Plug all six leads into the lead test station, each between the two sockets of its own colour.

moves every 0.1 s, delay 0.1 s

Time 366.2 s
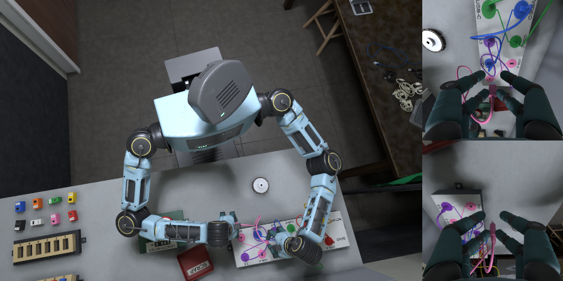C576 R523763231526596505482499598022t518481631i519519631m481511630r481489630e435731237 L558758210480598499517502402023t519520631i519481631m481487631r481514631e594721281

R515500503 L502547442499500494500
L500552464
R501499502 L498550486498500495500
L496540504
R501499502 L495528514
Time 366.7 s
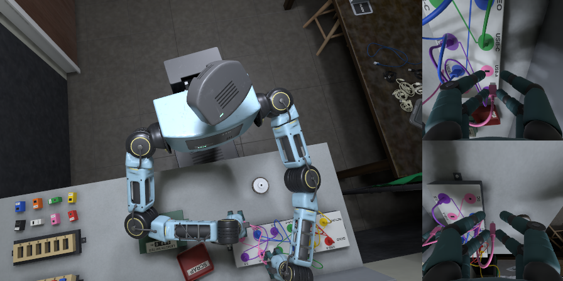C576 R527763232526596504481501598022t518481631i519519631m481511630r481489630e439731236 L558777195486599499517502401023t519520631i519481631m481487631r481514631e577721272

L496515514
hold
hold
L499500503
hold
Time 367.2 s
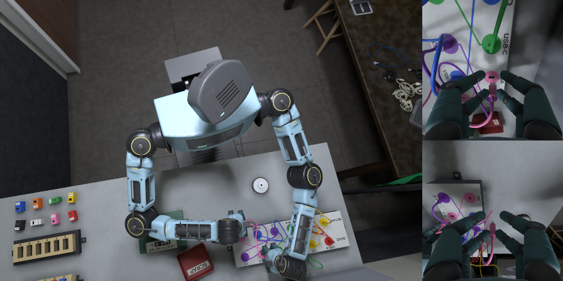C576 R527763232526596504482501598022t518481631i519519631m481511630r481489630e439731236 L557781198486599498517500402023t519520631i519481631m481487631r481514631e580724275

hold
hold
hold
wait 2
R499500500
hold
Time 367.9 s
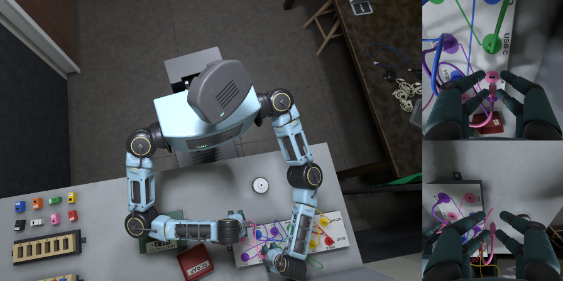C576 R527763232526596504482501598022t518481631i519519631m481511630r481489630e439731236 L557781199486599498517501402023t519520631i519481631m481487631r481514631e581724275

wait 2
L501502502
L502506503499500501500
L503509504499500502500
L503509504
L503506503499499502500
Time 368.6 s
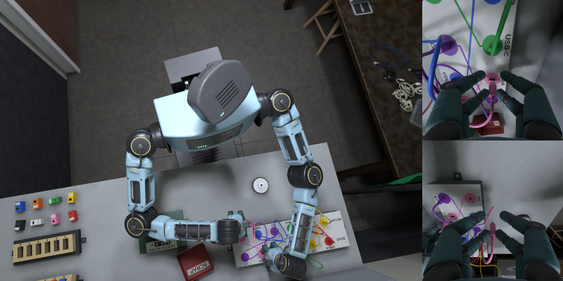C576 R527763232526596504482501598022t518481631i519519631m481511630r481489630e439731236 L558783199485599497517500402023t519520631i519481631m481487631r481514631e582726276

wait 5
L499500502
hold
hold
hold
L500499502
L500498502500501499500
L500500502
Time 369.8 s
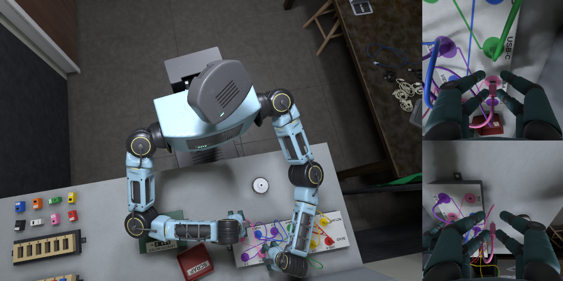C576 R527763232526596504482501598022t518481631i519519631m481511630r481489630e439731236 L558784200484599497518500402023t519520631i519481631m481487631r481514631e583726277

L500501502
L500503502500500500500
L500503501
L500504501
L499505501
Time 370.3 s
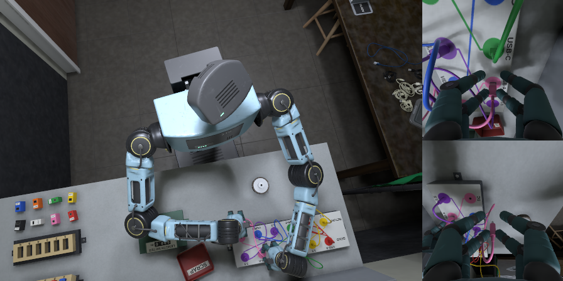C576 R527763232526596504482501598022t518481631i519519631m481511630r481489630e439731236 L559785200484599497517500402023t519520631i519481631m481487631r481514631e582727277

L499506502
L499507502
hold
hold
L500505501
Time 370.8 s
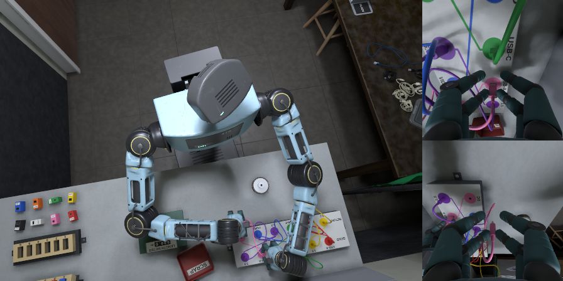C576 R527763232526596504482501598022t518481631i519519631m481511630r481489630e439731236 L558786200484599496517499402023t519520631i519481631m481487630r481514630e582727277

hold
hold
hold
L500501502t500498500i500501500m500494501r500505501
L500499502m500493501r500506501
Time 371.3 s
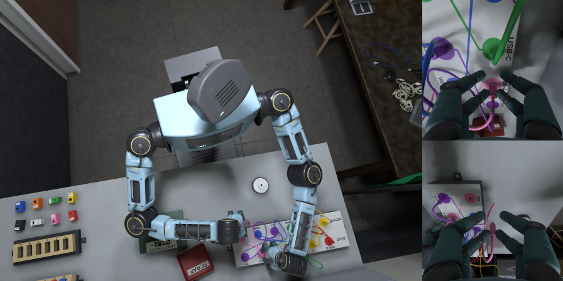C576 R527763232526596504482501598022t518481631i519519631m481511630r481489630e439731236 L558786200484599497517499402023t519520631i519481631m481487630r481514630e582727277

Lm500492501r500507501
Lm500495501r500504500
Lm500499500r500501500
L499497502m500501500r500499500
L499495501
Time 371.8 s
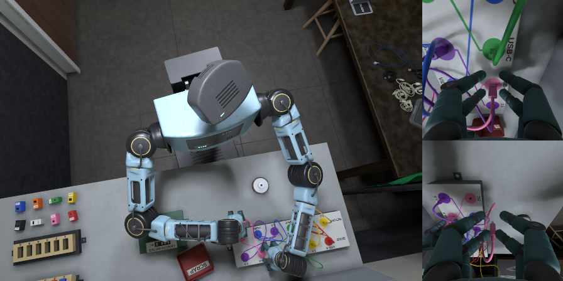C576 R527763232526596504481501598022t518481631i519519631m481511630r481489630e439731236 L558786200484599497517500402021t519518631i519481631m481480631r481520631e582727277

L498492500
L498490500m500501500
L497489501
L498492501
hold
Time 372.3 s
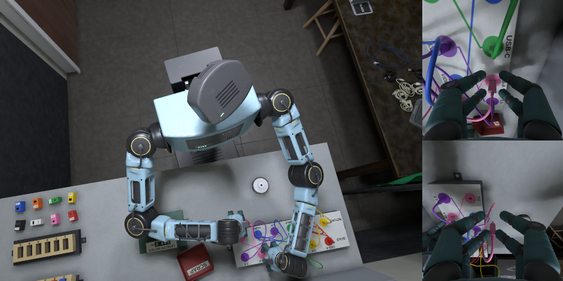C576 R527763232526596504482501598022t518481631i519519631m481511630r481489630e439731236 L558783199484599497517500402021t519518631i519481631m481482631r481519631e582726276

hold
hold
L499499502t500495500i500505500m500505500r500495500
hold
L499499502t500495500m500505500r500495500
Lt500495500i500505500m500505500r500495500
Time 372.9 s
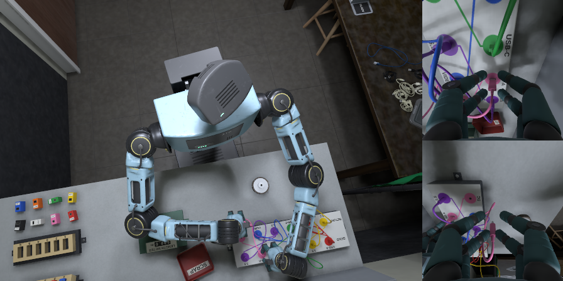C576 R527763232526596504482501598022t518481631i519519631m481511630r481489630e439731236 L558782199484599497517500402013t519514631i519485631m481485631r481515631e582726276

L500500501t500496500i500505500m500505500r500495500
L500501501t500499500i500501500m500501500r500498500
L500502501t500493497i500510496m500510496r500489496
L500504501
L500506501i500508497r500491496
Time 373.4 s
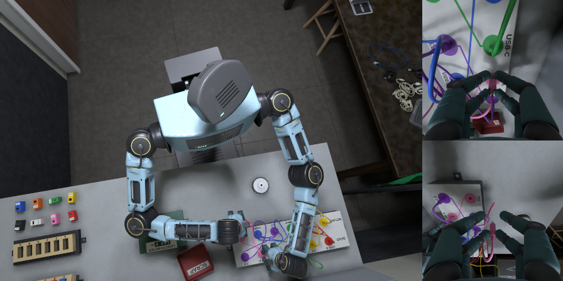C576 R527763232526596504482501598022t518481631i519519631m481511630r481489630e439731236 L558783199484599497517500402000t519507630i519492630m481490630r481509631e582726276

L500508501i500505498m500509497r500491497
L500509501t500496498i500506497m500509496r500491496
L500511501t500495498i500508497m500510496r500490496
L501513501t500494498i500509496m500512495r500489495
L501514501i500510495m500513494r500487494
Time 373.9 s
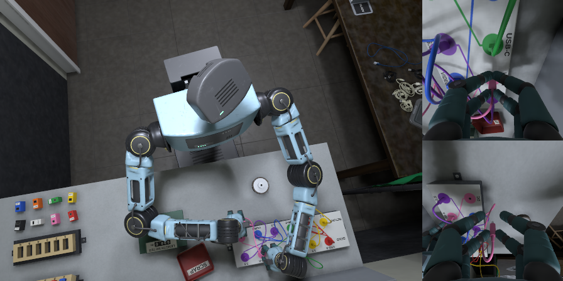C576 R527763232527596504482501598022t518481631i519519631m481511630r481489630e439731236 L557784199483599497517499402000t519506629i519494629m481492630r481508630e581726276

Lt500493497i500511495m500514494r500486494
Li500511494m500515493r500486493
Li500510495m500514494r500487494
Lt500494497
Lm500513495r500487495
Lm500514495
Lt500493497i500511495m500514494r500486494
R501500498 L501509501
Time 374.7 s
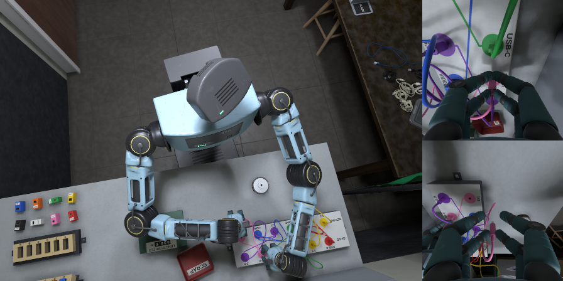C576 R527763232526596504482501598022t518481631i519519631m481511630r481489630e439731236 L557784199483598496517499401000t519506629i519494629m481491629r481508629e581726276

R501499488 L501503502t500500499i500504498m500507497r500493497
R502500476 L501497502t500511501i500491501m500494501r500507501
R502513463 L502497502t500519502i500482502m500484502r500516502
R502527459 L503496502t500517502i500481502m500483502r500518502
R501538465499501499500 L505487503m500485501
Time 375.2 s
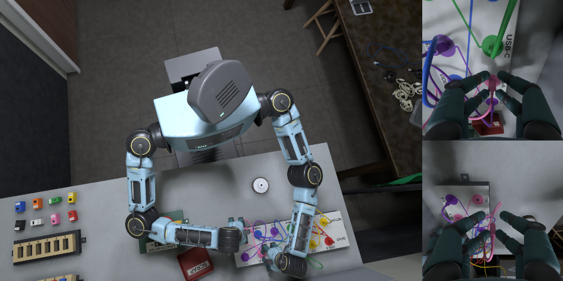C576 R528767222526596505481500598022t518481631i519519631m481511630r481489630e440731236 L558784199484599497517500402024t519521631i519481631m481480631r481519631e582726276

R500542474 L508475504t500504500m500493500r500507500
R499539484 L516460505m500498500r500502500
R499532491 L524448506499499500500
R499521496 L525438508497493498500
L520435512495486497500
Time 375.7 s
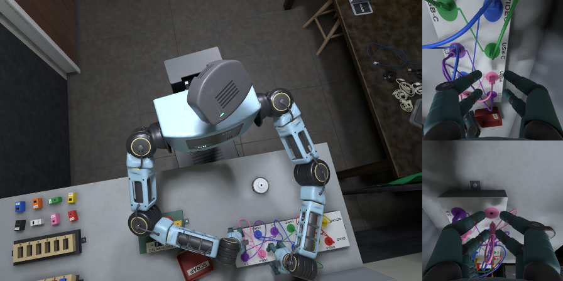C576 R528781215527596504482501598022t518481631i519519631m481511630r481489630e441735238 L565769200485599495519498402035t519525631i519475631m481474631r481526631e589721278

L503448521492477497500e530496520
L485467533491470498500
L469490548492466502500
L459506560495466506500
L457516568499469510500
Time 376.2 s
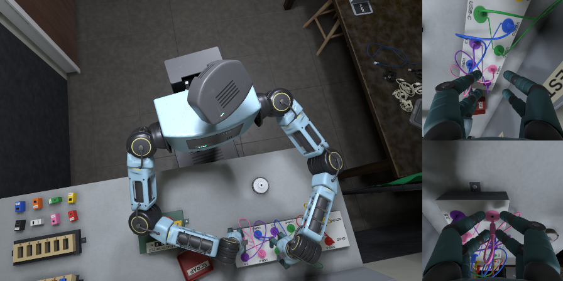C576 R528782214527596504482501598022t518481631i519519631m481511630r481489630e441735238 L560757213491597480554488417035t519525631i519474631m481474631r481526631e601723289

L460518568502474512500
L467516561504480511500
L475512550505485509500
L484508533505491506500
hold
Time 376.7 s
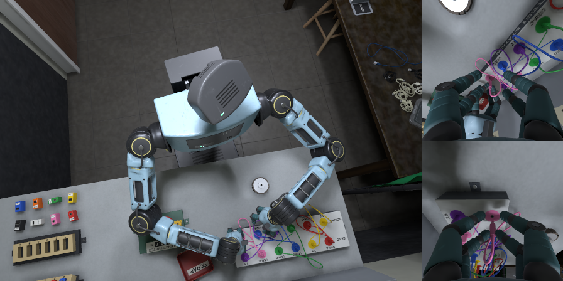C576 R528782215527596504482501598022t518481631i519519631m481511630r481489630e441735238 L548762235485596479576498435035t519525631i519474631m481474631r481526631e607731300

hold
hold
hold
hold
R499502501501500501500
R498504500502500502500
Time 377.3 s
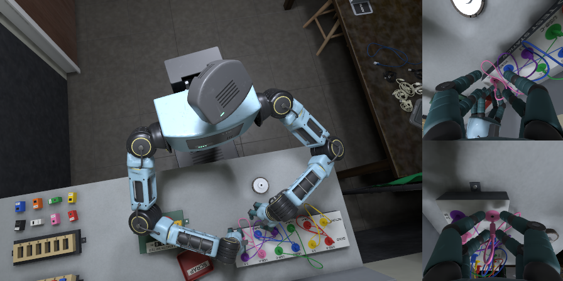C576 R528782214527596504482501598022t518481631i519519631m481511630r481489630e441735238 L547763236483597480577500436035t519525631i519474631m481474631r481526631e607732300

R498506500502500502500
R498506500502500502500
hold
R499502501501500501500
hold
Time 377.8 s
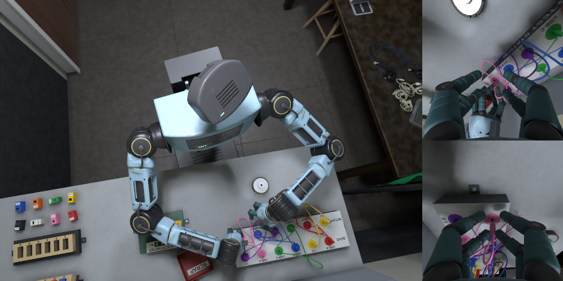C576 R527784214525597506482498598022t518481631i519519631m481511630r481489630e442736238 L547763236483597480576500436035t519525631i519474631m481474631r481526631e607732300

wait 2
R499500500
hold
R499502500
R499503500
R499504500
R499504501
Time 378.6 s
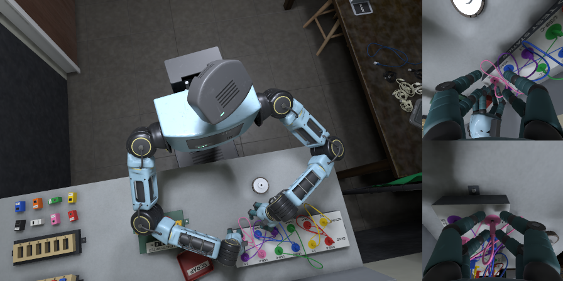C576 R527785214524597507482498598022t518481631i519519631m481511630r481489630e442736238 L547763236483597480576500436035t519525631i519474631m481474631r481526631e607732300

R499504501
R499506501
R499507501
R500508501
R500507501500500500500
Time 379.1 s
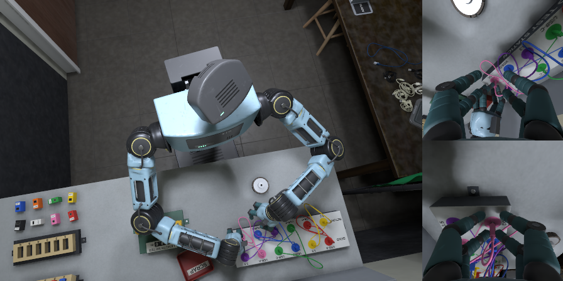C576 R527786214525597507482498598022t518481631i519519631m481511630r481489630e442736239 L547763236483597480576500436035t519525631i519474631m481474631r481526631e607732300

hold
hold
hold
R498502500t500503499i500499500m500501501r500499501
R498500501t500506498i500494498m500496499r500504499
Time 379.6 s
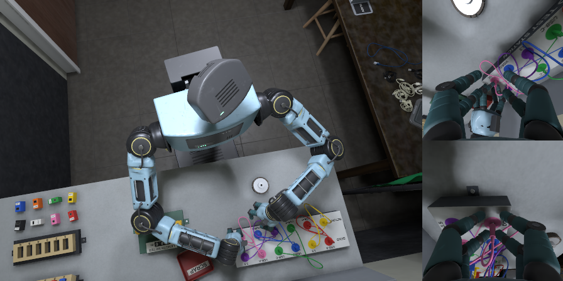C576 R527787214525596507482498598022t518481631i519519631m481511630r481489630e442737239 L547763237483597480576500436035t519525631i519474631m481474631r481526631e607732300

R499499501t500509497i500488497m500490497r500509497
Rt500500501i500498501m500505501r500496501
R499498501500500500500m500506501r500495501
R499498501m500506501r500494501
R499496501t500499500m500503500r500497500
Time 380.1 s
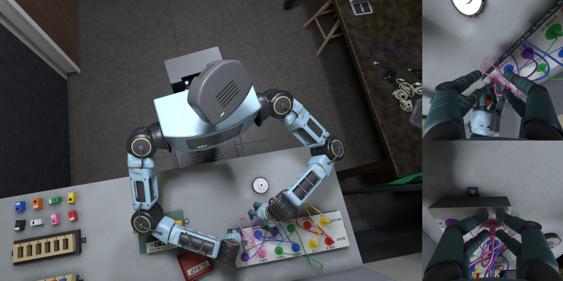C576 R527787214525597507482498598014t518484631i519515631m481515631r481485631e442737239 L547763236483597480576500436035t519525631i519474631m481474631r481526631e607732300

R500494501499500500500r500499500
R500491501m500499500r500501500
R500491501498500499500
R500493501
hold
